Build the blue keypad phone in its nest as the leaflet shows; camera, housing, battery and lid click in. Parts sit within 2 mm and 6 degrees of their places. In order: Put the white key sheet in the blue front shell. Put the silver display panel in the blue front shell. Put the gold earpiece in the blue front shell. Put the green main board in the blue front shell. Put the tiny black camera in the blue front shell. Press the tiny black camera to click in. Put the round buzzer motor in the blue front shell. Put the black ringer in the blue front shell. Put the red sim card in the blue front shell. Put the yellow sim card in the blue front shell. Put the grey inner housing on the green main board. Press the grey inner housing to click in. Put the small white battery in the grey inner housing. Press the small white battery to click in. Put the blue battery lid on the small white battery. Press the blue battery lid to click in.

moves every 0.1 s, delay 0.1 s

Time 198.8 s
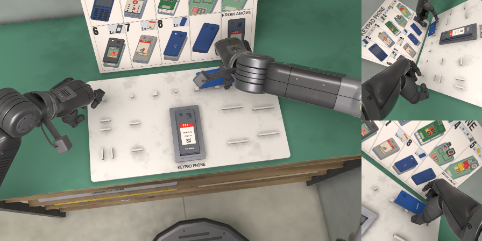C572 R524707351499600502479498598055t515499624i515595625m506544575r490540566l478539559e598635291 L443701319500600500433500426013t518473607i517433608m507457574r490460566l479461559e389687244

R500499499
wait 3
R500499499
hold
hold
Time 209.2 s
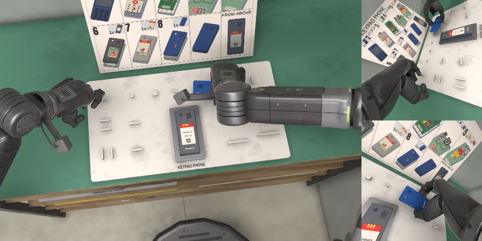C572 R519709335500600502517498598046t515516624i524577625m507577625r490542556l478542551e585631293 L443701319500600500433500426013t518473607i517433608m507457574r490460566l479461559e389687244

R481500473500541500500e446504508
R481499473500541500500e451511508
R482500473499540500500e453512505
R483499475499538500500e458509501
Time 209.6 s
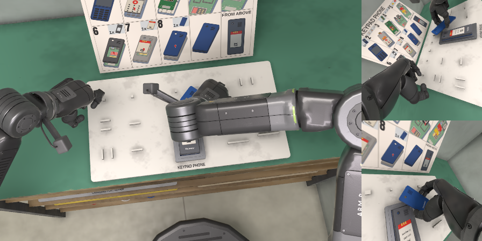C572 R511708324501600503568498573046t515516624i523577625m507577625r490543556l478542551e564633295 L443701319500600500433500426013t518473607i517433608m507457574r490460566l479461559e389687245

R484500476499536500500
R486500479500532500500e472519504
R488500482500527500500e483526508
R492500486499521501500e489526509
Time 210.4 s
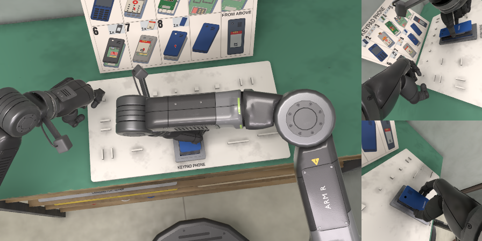C572 R502709311502600501599498514046t515516624i523577625m507577625r490543556l478542551e551646298 L443701319500600500433500426013t518473607i517433608m507457574r490460566l479461559e389688244

hold
hold
hold
hold
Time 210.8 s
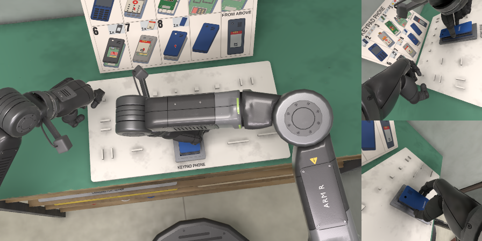C572 R502710312502600501599498514046t515516624i523577625m507577625r490543556l478542551e551647299 L443701319500600500433500426013t518473607i517433608m507457574r490460566l479461559e389688245

R501499499
hold
R502499499
hold
hold
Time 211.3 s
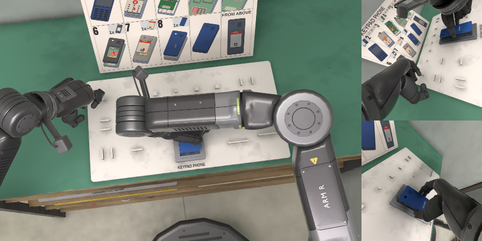C572 R502710312502600501599498514046t515516624i523577625m507577625r490543556l478542551e551647299 L443701319500600500433500426013t518473607i517433608m507457574r490460566l479461559e389688245

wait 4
R501501499498501500500
R501504499497502500500
R501504499498502500500
R501503499
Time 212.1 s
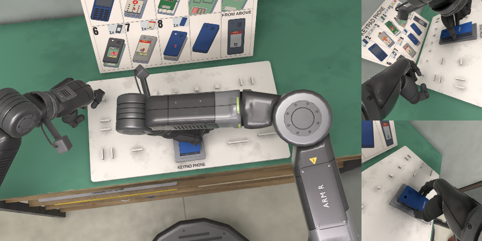C572 R502711311502600498599498512046t515516624i523577625m507577625r490543556l478542551e551648299 L443701319500600500433500426013t518473607i517433608m507457574r490460566l479461559e389688245

R501501499t502509499i500496500
hold
hold
Rt500507499i499497499m500497499
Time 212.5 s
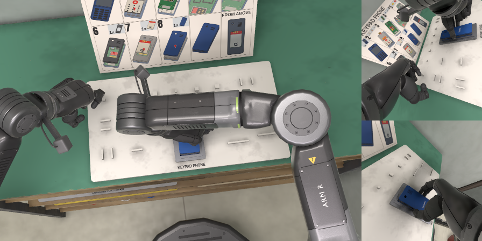C572 R502712311502600498599498512046t516516624i524577626m507577625r490543556l478542551e551649299 L443701319500600500433500426013t518473607i517433608m507457574r490460566l479461559e389688245

Rt500502500i500499500m500499500
Rt500499500i500501500m500501500
Rt500499500i500501500m500501500
Rt500498500i500502500m500502500
Rt500498500i500503500m500503500
Rt500498500
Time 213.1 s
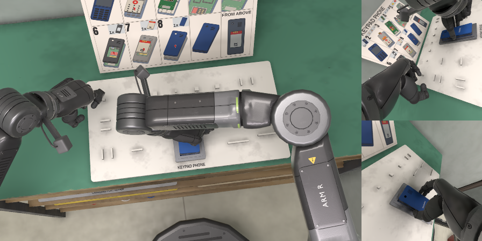C572 R502712311502600498599498512051t516514624i524580626m507580625r490543556l478542551e551649299 L443701319500600500433500426013t518473607i517433608m507457574r490460566l479461559e389688245

Rr500499502l500499501
Rt499499500r500498506l501498505
Rr500499504l501498504
Rr500497504l501499506
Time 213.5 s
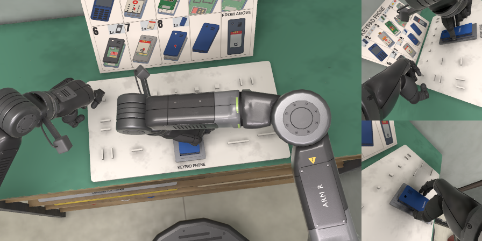C572 R502712311502600498599498512054t515512624i524581625m507581625r490541560l478540554e551649299 L443701319500600500433500426013t518473607i517433608m507457574r490460566l479461559e389688245

Rr500498504
Rl500499504
R501498499r500500502l500500502
R502492499r500500502e500494498
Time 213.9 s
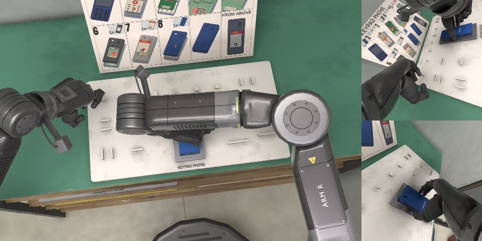C572 R502712311502600498599498512054t515512624i524581625m507581625r490539564l478539559e551649299 L443701319500600500433500426013t518473607i517433608m507457574r490460566l479461559e389688245

R502486500r500501501e500488496
R502488504r500501501e498492497
R503494509e499498499
R504498514e498500500
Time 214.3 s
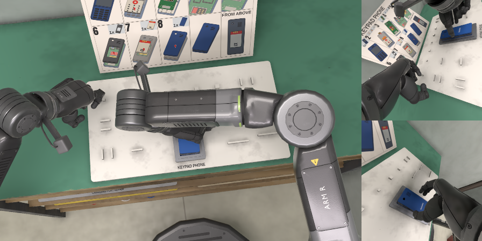C572 R503708313502600498599498512054t515512624i524581625m507581625r490540566l478539560e551645298 L443701319500600500433500426013t518473607i517433608m507457574r490460566l479461559e389687244

R505500517501500500500
R505500519
R505498520
R505499520501500499500
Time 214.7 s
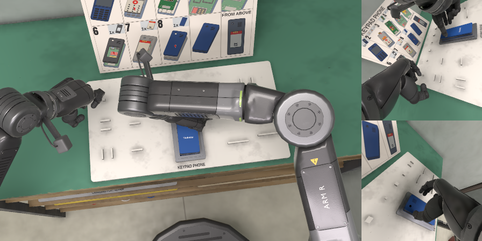C572 R504708322502600499599498512054t515512624i524581625m507581625r490540566l478539560e551646299 L443701319500600500433500426013t518473607i517433608m507457574r490460566l479461559e389688245

R505499518
R504499515502500500500
R503500512
R502503507
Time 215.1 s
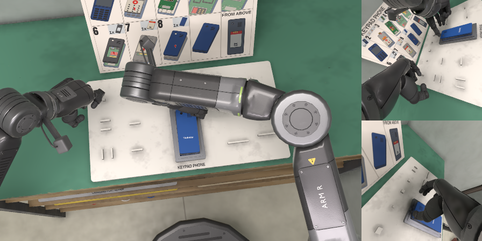C572 R505708329503600500599497512054t515512624i524581625m507581625r490540566l478539560e551647299 L443701319500600500433500426013t518473607i517433608m507457574r490460566l479461559e389688245

R502506501e498509503
R501505499
R501502499
R501500497
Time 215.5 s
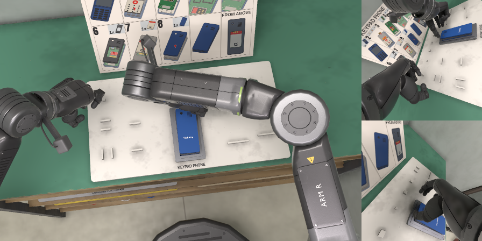C572 R506710329503600500599497512054t515512624i524581625m507581625r490540566l478539560e551649299 L443701319500600500433500426013t518473607i517433608m507457574r490460566l479461559e389688245

R502500495
R502499494
R502498495
R501498495
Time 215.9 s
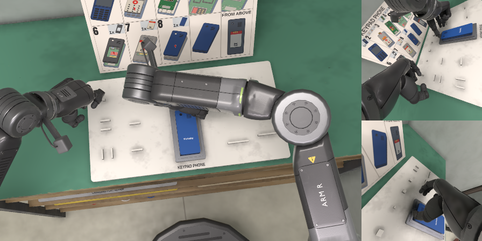C572 R506710328503600501599497512054t516512624i524581625m507581625r490540566l478539560e552649300 L443701319500600500433500426013t518473607i517433608m507457574r490460566l479461559e389688245

R501499495
hold
Rt496500500
R501498502
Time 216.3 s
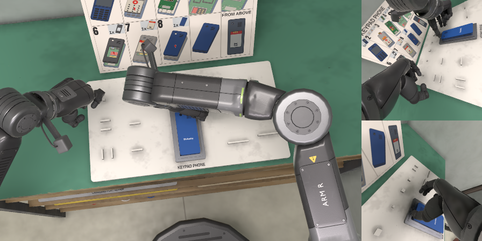C572 R506710327503600501599497511054t518512624i524581625m507581625r490540566l478539560e552649300 L443701319500600500433500426013t518473607i517433608m507457574r490460566l479461559e389688245

R501498505t494500500
R500496505
R500494504t499500500
R501494502t501500500
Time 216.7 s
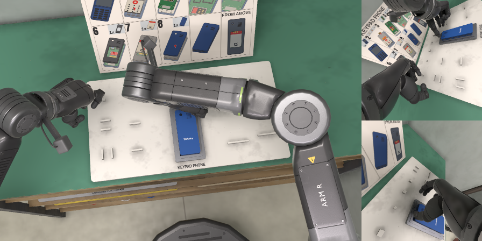C572 R505709329503600500599497512054t513512624i524581625m507581625r490540566l478539560e551649299 L443701319500600500433500426013t518473607i517433608m507457574r490460566l479461559e389688244

Rt502500500
hold
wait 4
R500499495t500506500i500494500m499494500
R499499491t500511500i500489500m499489500
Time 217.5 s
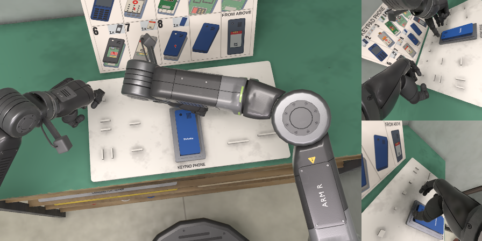C572 R506709329503600501599497512054t515512625i524581625m507581625r490540566l478539560e551649299 L443701319500600500433500426013t518473607i517433608m507457574r490460566l479461559e389688245

R499499487t500504500i500498500m500498500e498495498
R499499485t501508499i500496499m500496499r500500498l501500498
R498498483t500502500i500496500m500496500r500500501l501500500
R498499482499500501500t500503500m500495500r500500501
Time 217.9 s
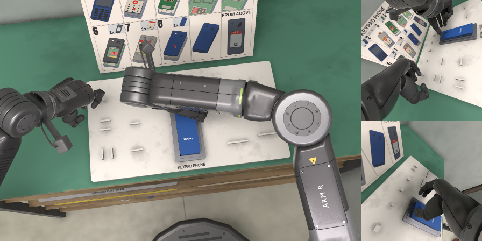C572 R505709324503600501599497512037t515522624i524574625m506574625r490540565l479539559e551647299 L443701319500600500433500426013t518473607i517433608m507457574r490460566l479461559e389687244

R498499482t500503500i500499500m500499500r500500501
R498499481t501510498i499496499m500496499r500500498l500500498
R497499482t500501500i500498500m500499500r499500500l500499500
R498499484500500501500i500500501r500500501l500500501
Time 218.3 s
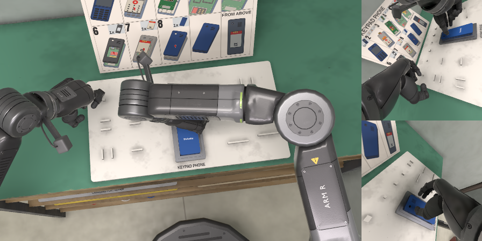C572 R503709316502600500599498512026t516528623i523569625m506569625r490540565l479539558e551646299 L443701319500600500433500426013t518473607i517433608m507457574r490460566l479461559e389687244

R499499486m500502501l500500501
R500499489i500501500m500501500
R500500493t500499500
R500501497
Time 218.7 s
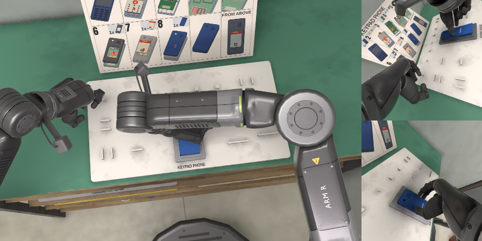C572 R502709311501600500599499512030t515525624i523570626m506570625r490540566l479539560e551646299 L443701319500600500433500426013t518473607i517433608m507457574r490460566l479461559e389687244

R500503499
R501505500
R501505499
R502504499
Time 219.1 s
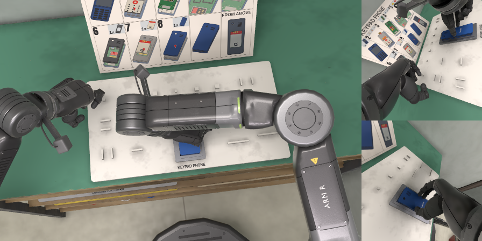C572 R502710311501600500599499512031t515524624i523570625m506570625r490540566l479539560e551647299 L443701319500600500433500426013t518473607i517433608m507457574r490460566l479461559e389687244

R502505499
R501506499
R501507499
R501507499
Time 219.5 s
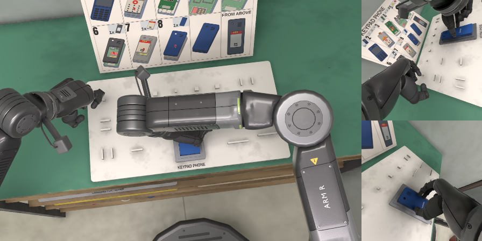C572 R502711311501600501599499512031t515523624i524569625m506569625r490540566l479539560e551648299 L443701319500600500433500426013t518473607i517433608m507457574r490460566l479461559e389687244

Rm500501501
R501507499
Rt500502500
Ri500501501
hold
Rm501502501
Ri501502501
Rt500499500i501505501m501505501
R501504499t500493500i500512500m500512501
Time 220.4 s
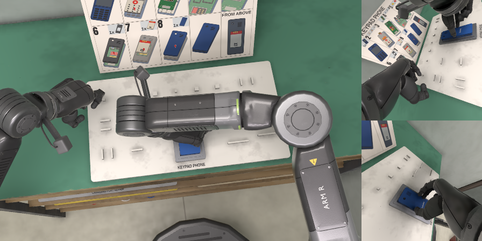C572 R502711311502600501599498512031t515523624i524569625m507569625r490540566l479539560e551648299 L443701319500600500433500426013t518473607i517433608m507457574r490460566l479461559e389687245

R501500499t500485500i500520500m500520501
R502497499t500477500i500528499m500527500
R502493499t500485499i500514499m500519499
R501490499t500495500i500501500m500503499
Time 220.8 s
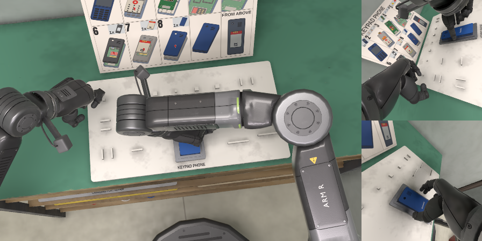C572 R502710311501600500599499512077t515503624i524594625m507595625r490540566l479539560e551647299 L443701319500600500433500426013t518473607i517433608m507457574r490460566l479461559e389687245

R502491499500499500500t500501500m500495500e500494498
R506488499500495500500m500494500e504488497
R511484498500490500500i500498500m500497500e511479495 Le500500501
R519480498500483501500e519469491
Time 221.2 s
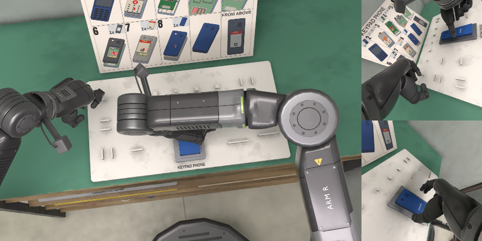C572 R504705311501600500598499519071t515504624i524590625m507590625r490540566l479539560e554642298 L443701319500600500433500426013t518473607i517433608m507457574r490460566l479461559e389687244

R525478498500476501500e528459485
R529475498500471500500e535455480
R531475497499470500500e542467483
R530476497499471500500e546476484
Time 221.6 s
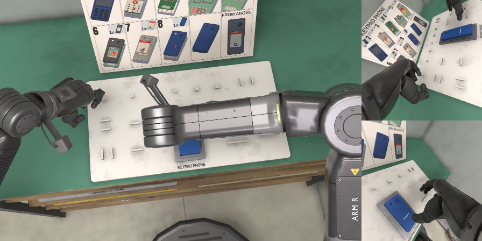C572 R515696311500600500584500555071t515504624i524589625m507590625r490540566l479539560e568625291 L443701319500600500433500426013t518473607i517433608m507457574r490460566l479461559e389687244

R528479498500473500500e544478481
R523481498500478500500e536483482
R516485498500484500500e528492488
R508491499500492500500
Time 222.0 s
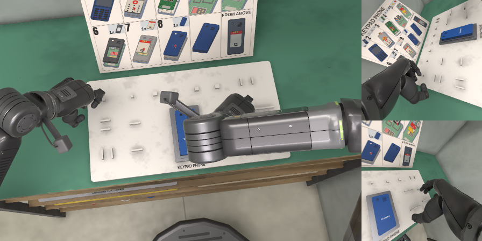C572 R524689310500600500564500577071t515504624i524589625m507590625r490540566l479539560e582619285 L443701319500600500433500426013t518473607i517433608m507457574r490460566l479461559e389687244

hold
R501499499
hold
hold
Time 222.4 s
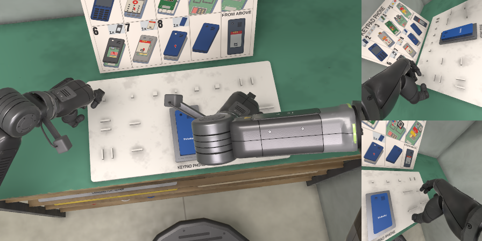C572 R525688310500600500560500580071t515504624i524589625m507590625r490540566l479539560e586619284 L443701319500600500433500426013t518473607i517433608m507457574r490460566l479461559e389687244

hold
hold
hold
hold
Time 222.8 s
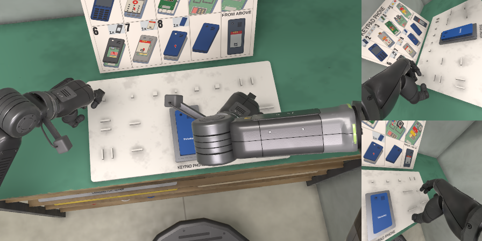C572 R525688310500600500560500580071t515504624i524589625m507590625r490540566l479539560e586619284 L443701319500600500433500426013t518473607i517433608m507457574r490460566l479461559e389687244

hold
hold
hold
hold
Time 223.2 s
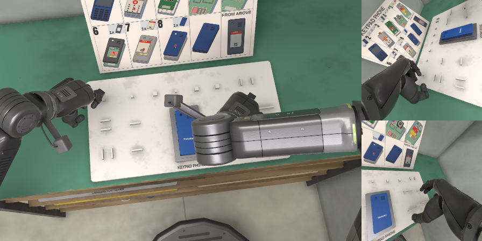C572 R525688310500600500560500580071t515504624i524589625m507590625r490540566l479539560e586619284 L443701319500600500433500426013t518473607i517433608m507457574r490460566l479461559e389687244

done
